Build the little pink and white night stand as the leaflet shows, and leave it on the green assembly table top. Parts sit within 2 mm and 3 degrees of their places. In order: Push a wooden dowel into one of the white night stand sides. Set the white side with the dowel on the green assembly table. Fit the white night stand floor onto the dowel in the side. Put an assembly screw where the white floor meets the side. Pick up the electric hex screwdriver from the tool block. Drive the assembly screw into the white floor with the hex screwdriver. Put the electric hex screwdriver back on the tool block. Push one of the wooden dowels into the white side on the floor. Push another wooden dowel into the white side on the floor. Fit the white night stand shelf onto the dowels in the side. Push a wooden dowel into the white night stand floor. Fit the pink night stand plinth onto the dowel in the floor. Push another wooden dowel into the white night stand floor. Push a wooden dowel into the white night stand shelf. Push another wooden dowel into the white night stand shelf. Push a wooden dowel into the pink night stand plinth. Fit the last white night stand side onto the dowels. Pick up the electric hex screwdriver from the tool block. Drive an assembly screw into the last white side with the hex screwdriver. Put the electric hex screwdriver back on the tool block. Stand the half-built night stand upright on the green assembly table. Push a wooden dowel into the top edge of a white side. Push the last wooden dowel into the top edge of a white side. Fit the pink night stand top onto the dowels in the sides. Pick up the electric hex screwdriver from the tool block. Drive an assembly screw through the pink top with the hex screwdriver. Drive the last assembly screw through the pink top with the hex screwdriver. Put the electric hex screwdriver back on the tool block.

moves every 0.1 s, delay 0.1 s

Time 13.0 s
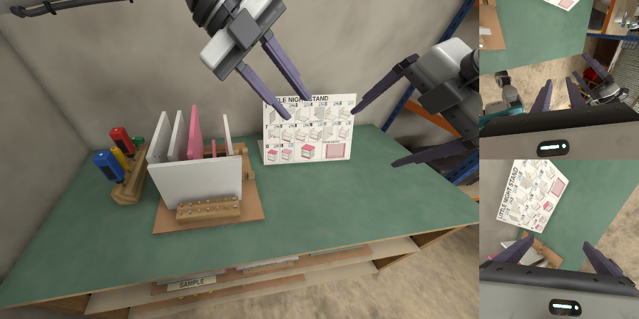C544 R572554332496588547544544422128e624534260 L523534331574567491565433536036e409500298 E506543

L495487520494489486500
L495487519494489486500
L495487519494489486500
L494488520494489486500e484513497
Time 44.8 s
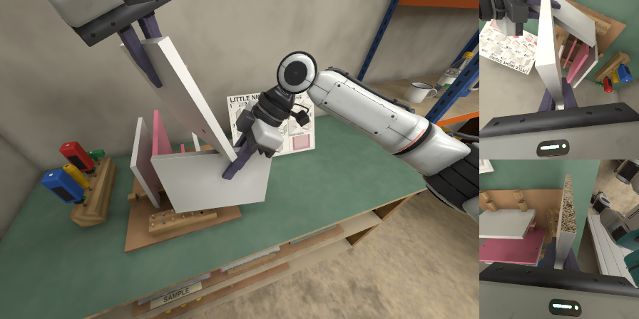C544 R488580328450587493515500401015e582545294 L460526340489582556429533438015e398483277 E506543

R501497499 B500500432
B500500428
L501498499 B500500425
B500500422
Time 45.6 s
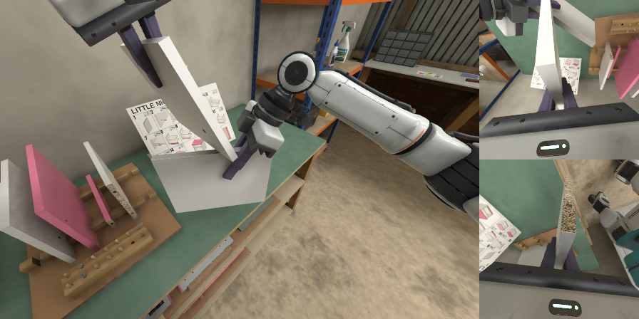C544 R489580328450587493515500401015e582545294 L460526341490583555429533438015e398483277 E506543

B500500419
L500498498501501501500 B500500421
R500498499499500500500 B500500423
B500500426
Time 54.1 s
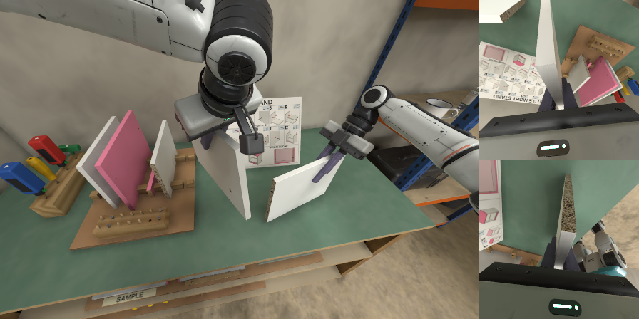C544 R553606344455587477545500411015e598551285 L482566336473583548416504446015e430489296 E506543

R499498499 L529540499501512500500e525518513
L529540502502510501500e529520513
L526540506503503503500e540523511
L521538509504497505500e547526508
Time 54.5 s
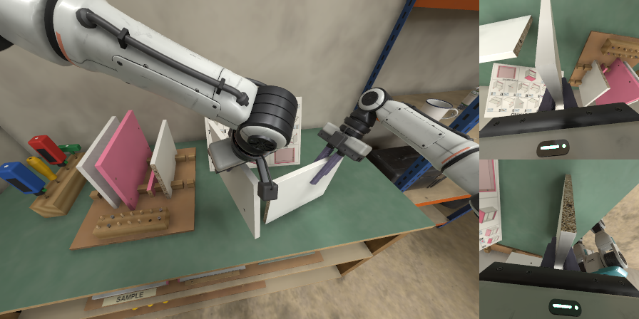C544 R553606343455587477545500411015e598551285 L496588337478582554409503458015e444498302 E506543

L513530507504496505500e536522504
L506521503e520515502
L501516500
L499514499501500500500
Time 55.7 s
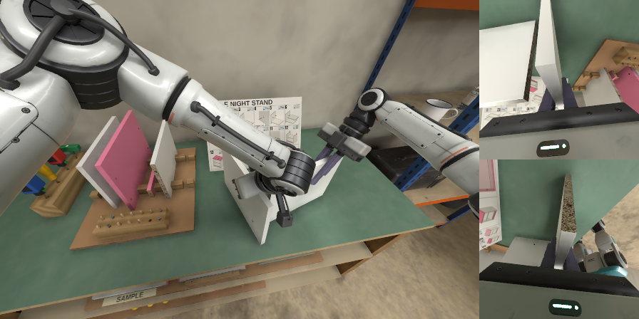C544 R552606343455586477545500411015e598551285 L500604339471579555411500454015e457509304 E506543

R496502497499500501500 L500500499
R496500497
R495498497
R495498497
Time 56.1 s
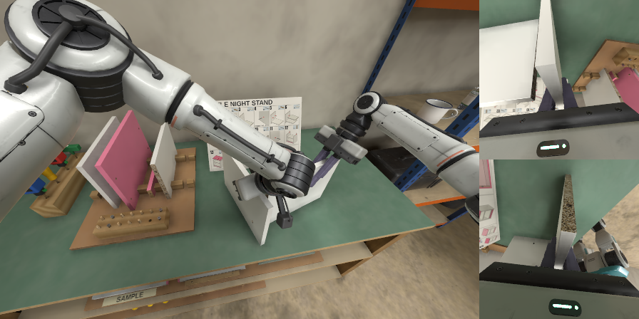C544 R550607342455586476545499411015e598553285 L500604339471578555411500454015e457509304 E506543

R495498497
R493498496
R490498495
R487498494
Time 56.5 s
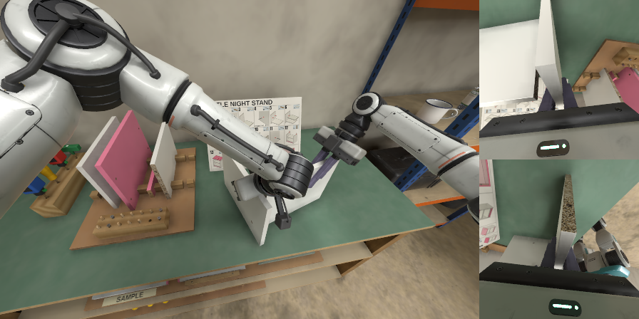C544 R549607341455586477545499411015e598553284 L499604339472578556410500456015e456509305 E506543

R486499494
R487499495
hold
hold
R496499500
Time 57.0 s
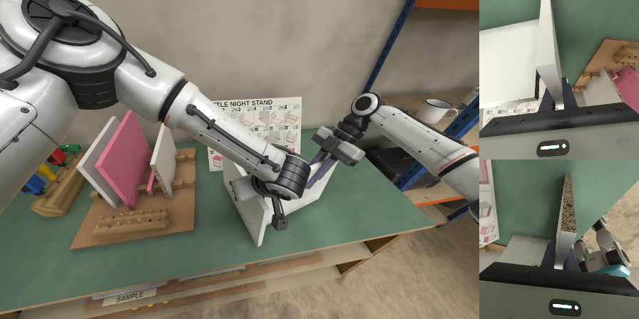C544 R548607341455586477545499410015e599553284 L498604339473578556410499457015e455509305 E506543

R503499503
R508498505
R511498506
R510498505 L501500500501500499500
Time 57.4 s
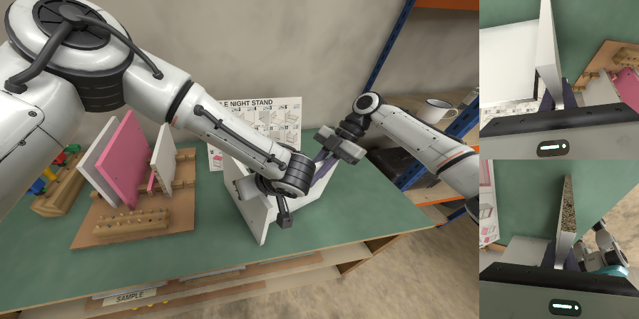C544 R551607343455586476546499411015e597553285 L500604339471578555411499454015e457509304 E506543

hold
hold
R501498500
hold
R500498500
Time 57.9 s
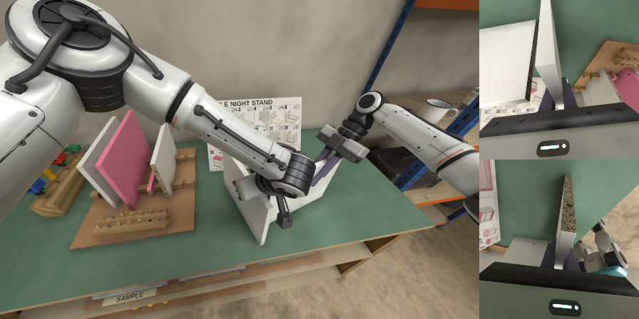C544 R553607343455586476545499411015e597552286 L500604339471578555411499454015e457509304 E506543

hold
R497499499 L500500501501500499500
R495499497 L500501501
R494499497
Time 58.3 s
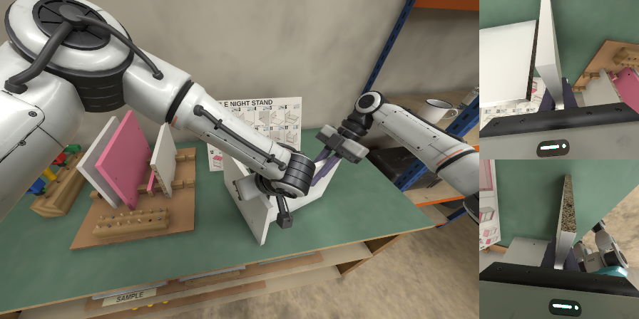C544 R551608343455586476545499411015e597553285 L500604339471578555411500454015e457509305 E506543

R495499497500500501500 L500501501501500499500
R495499497
R497498496
R498499498
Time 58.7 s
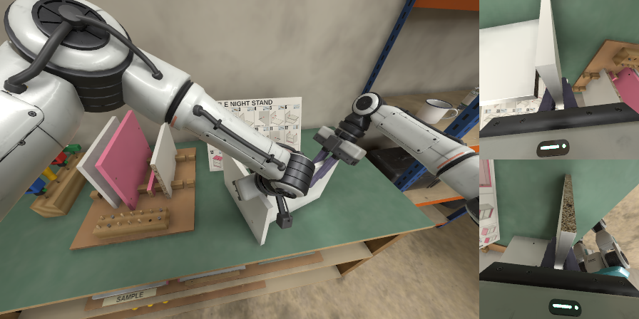C544 R550608342455586477545500411015e598553284 L500604339472578555411500454015e457509305 E506543

hold
R499500501
R499499501
R499499501
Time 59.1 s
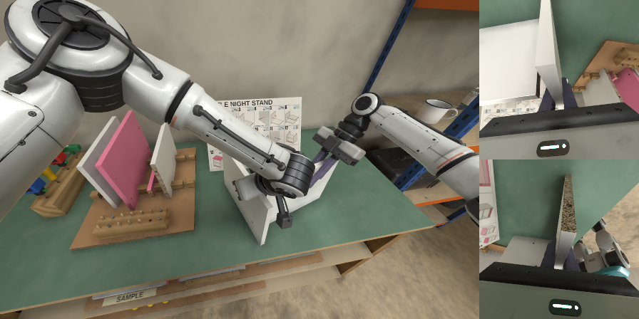C544 R549608342456586477545499411015e598553285 L500604339472578555411500454015e457509305 E506543

R499498501
hold
R500497500
R500497499
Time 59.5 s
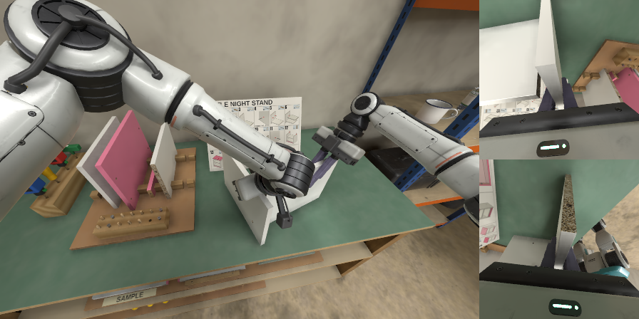C544 R549608342456586477546500411015e598553285 L500604339472578555411500454015e457509305 E506543

hold
R500498499499500502500
R499498500
R496498498
R492498496
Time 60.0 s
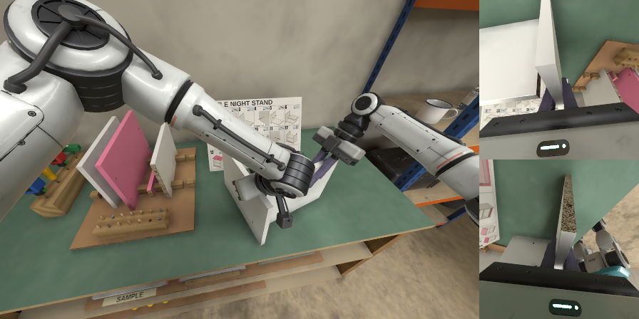C544 R549608341455586477545500411015e598553285 L500604339472578555411500454015e456509305 E506543

R490498495
R489498494e502499499
R490498495
hold
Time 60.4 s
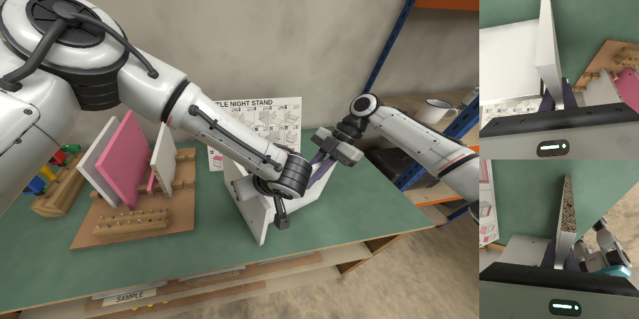C544 R547608340455587477545500410015e599553284 L499604339473578556410501456015e455509305 E506543

hold
R489498496 L506501504
R485498494 L509501505
R482499492 L511501506
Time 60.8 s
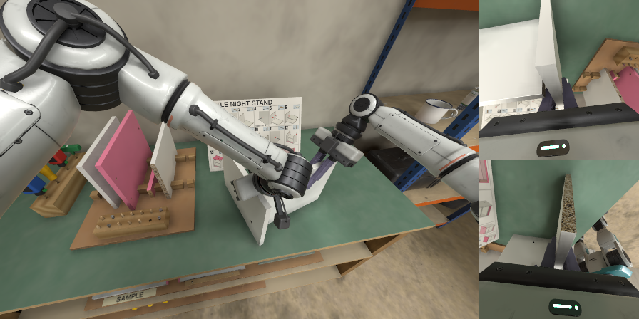C544 R546608340455587478544499410015e599553284 L499604340473578556410500456015e456509305 E506543

R480499491 L513501506
hold
R481499493 L511501505
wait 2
R479499493 L511501505
R477499492
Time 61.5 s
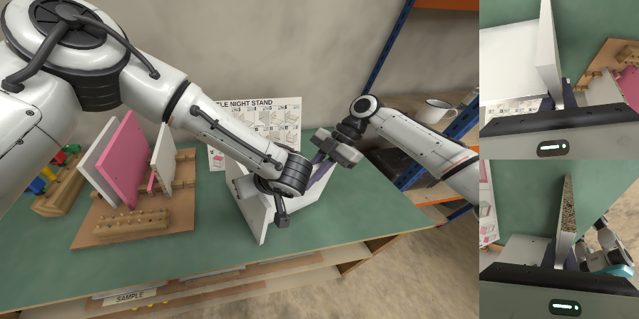C544 R546608340455587478543499410015e600554283 L500604340473578556409500458015e456509305 E506543

R476499491
R476499491 L512501505
hold
R477499492
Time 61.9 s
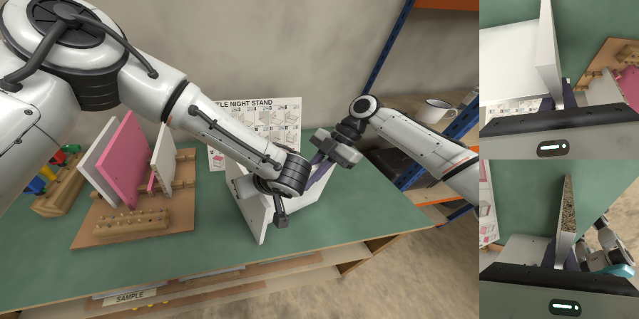C544 R545608339455587478542499409015e600554283 L500604340474578556409500458015e455509305 E506543

hold
hold
R476499492 L513501505
R475499491 L514501505
R474499491 L514501506
R500499501499500501500 L500499500500500500500
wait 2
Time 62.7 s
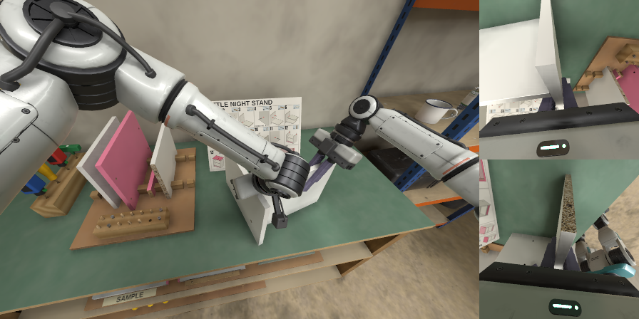C544 R545608339455586478542499409015e600554283 L500604340474578556409500458015e455509305 E506543

hold
hold
hold
R501498500 L501499500
hold
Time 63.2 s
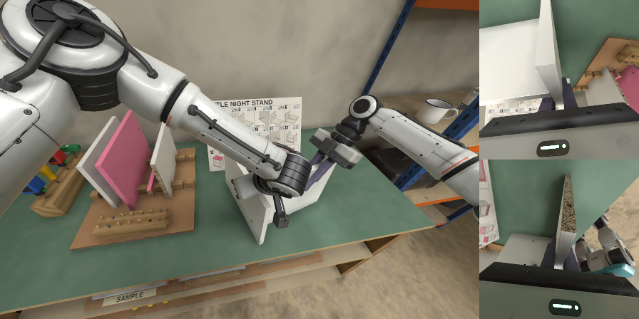C544 R546608339455586478542499409015e600554283 L500604340474578556409500458015e455509305 E506543

hold
hold
R500499500501500499521 L500500500500500500521
hold
R500500500500500500500
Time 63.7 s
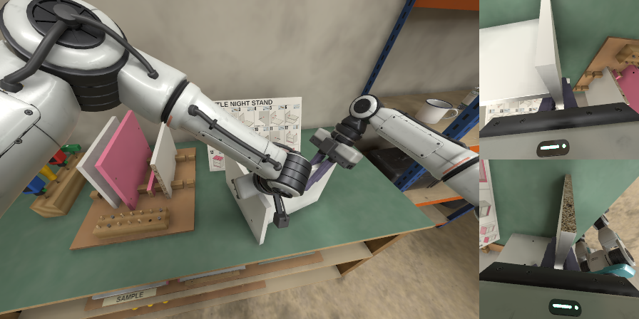C544 R546608339455587478542499409015e601554283 L500604340474578556409500458015e455509305 E506543

hold
hold
R500501499
hold
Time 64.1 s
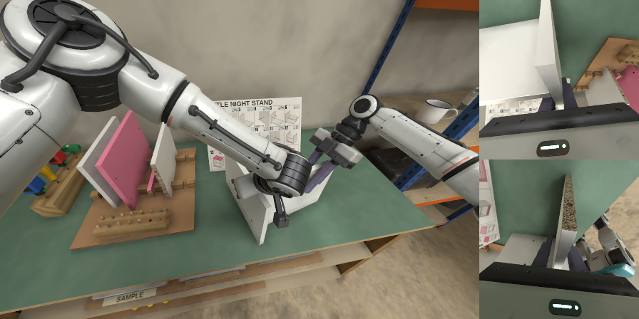C544 R546607339455587478542499409036e600554283 L500604340474578556409500458017e455509305 E506543

hold
hold
hold
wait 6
R499488500 L500488499
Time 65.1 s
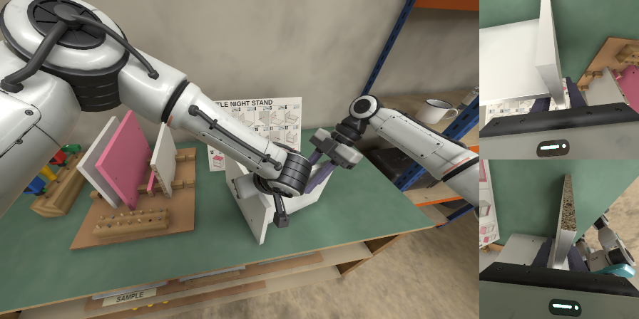C544 R546608339455587478542499409036e601554283 L500604340474578556409500458036e455509305 E506543

R497466499 L501465498
R496450498 L501448497
R495446498 L500444497e486469488
R502452497502500498500 L490458497495502499486e475475492
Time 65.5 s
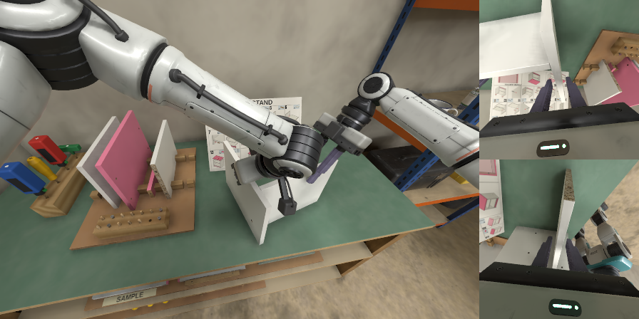C544 R544586338455587479542500409036e601547285 L500582339475579556409500459036e450499302 E506543

R514462494506501494500 L474482498488504497500e454489500
R525472491509503491500 L466505498484505495500e445504505
R531481490511504489500 L469523498483506495500e451516507
R536485490512504488500 L477536497482506495500e462525508
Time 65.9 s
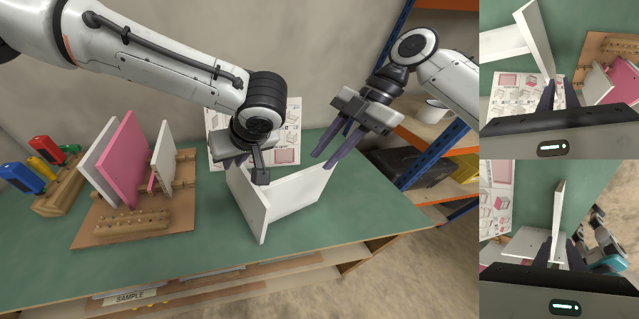C544 R554576335466594492539506408036e610540279 L488585338483590540406498466022e430499303 E506543

R537486489513503488500 L483546496482505495500e472531509
R537486489512503487500 L489539498487504496500
R537485489512503487500 L495518499494502498500
R537484489512503488500 L499503499
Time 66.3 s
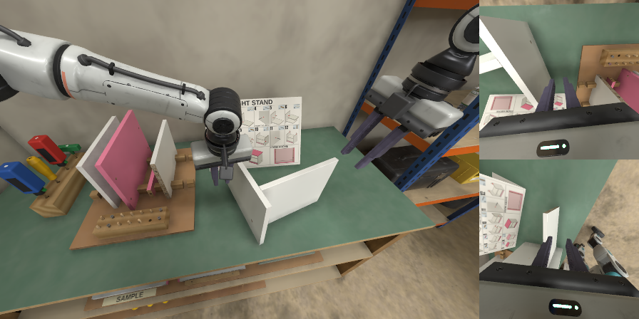C544 R570569330485598513536517408036e620536267 L483599337491597522404497472022e421509305 E506543

R537483489513504488500
R536483489513504487500e517491470
R536484489512503487500e515491470 L500500501
R536483489512503488500
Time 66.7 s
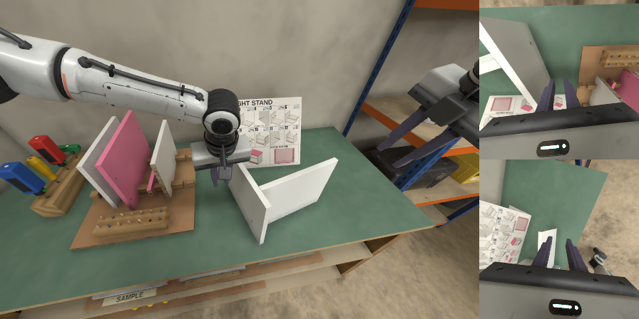C544 R588561325507593535536530412036e628532254 L483599337491597523404497472022e421509305 E506543

R537483489512504488500
R529487491510503490500
R513493496
hold
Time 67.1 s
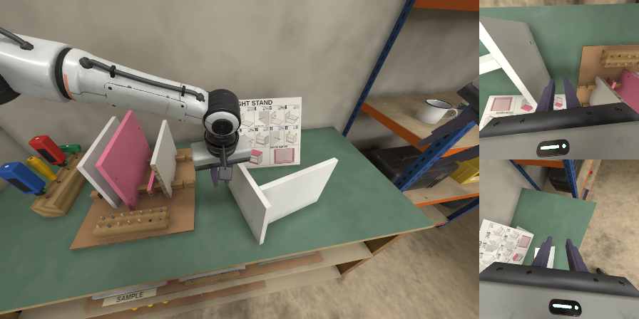C544 R598556322518587545537537415036e631532243 L483599337490597523404497472022e421509306 E506543

hold
hold
hold
hold
R500501500
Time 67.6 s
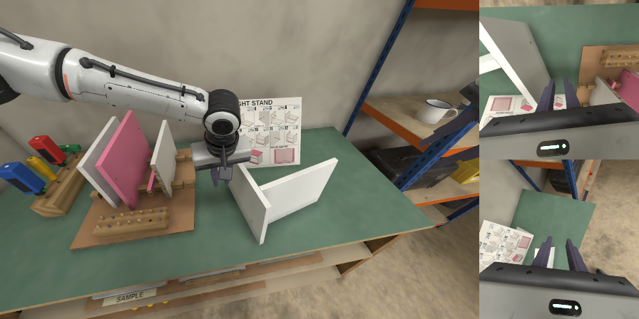C544 R597557322518588545537536414036e631532243 L483599337490597523404497472022e421509305 E506543

hold
R501501500
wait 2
B500500501
B500500510
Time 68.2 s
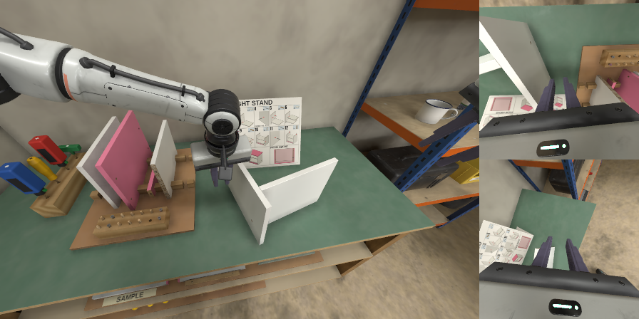C544 R598557322518588545537536414036e631532243 L483599337490597523404497472022e421509305 E506543

B500500527
R498500501 B500500544
L498501501 B500500556
R499500501 B500500560
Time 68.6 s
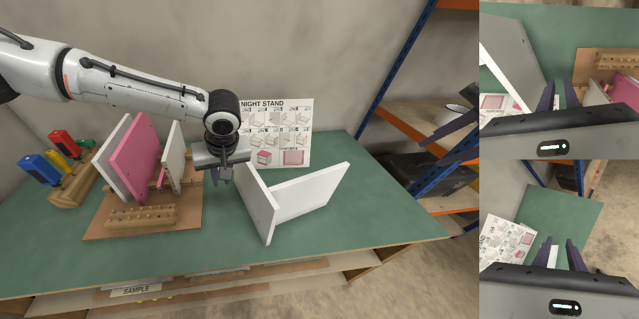C544 R597557322518588545537536414036e630532247 L483599337490597523404497472022e418509304 E506543

B500500558
R500499500 B500500549
B500500535
R501500499 B500500517
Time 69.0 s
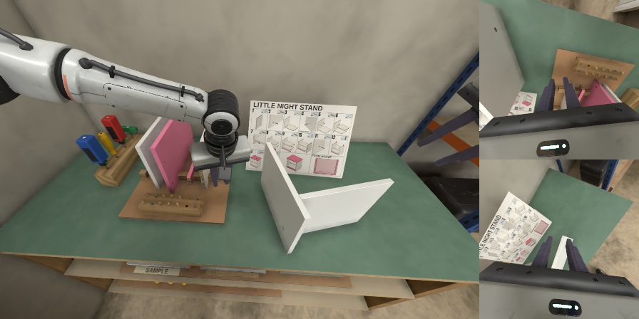C544 R597557322518588545537536414036e631532245 L483600337491597523404497472022e420509305 E506543

L502500499
R502500499
hold
hold
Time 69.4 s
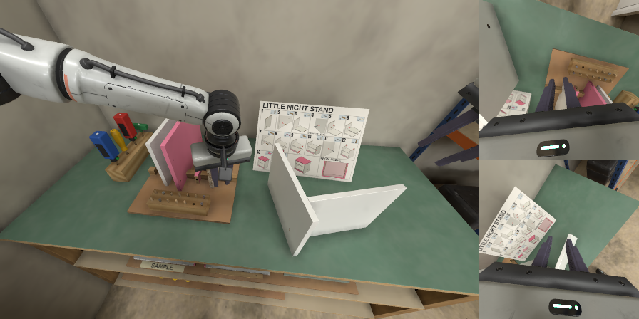C544 R598557322518588545537536414036e631532243 L483600337490597523404497472022e421509306 E506543

hold
hold
L489511499493502498500
L479522497486504496500
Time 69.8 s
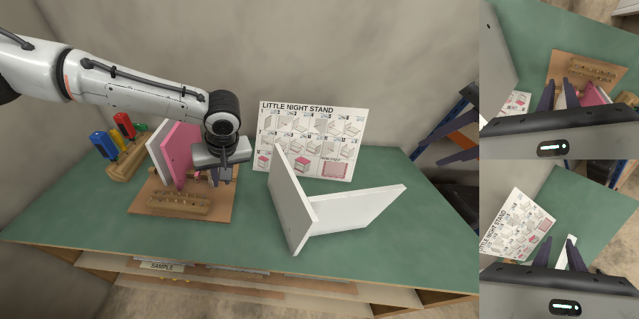C544 R598557322518588545537536414036e631532243 L483600337491597522404497472022e418511306 E506543

L474527497484505495500
L474526497484506495500
L475525496484506495500
L476525497485505495500
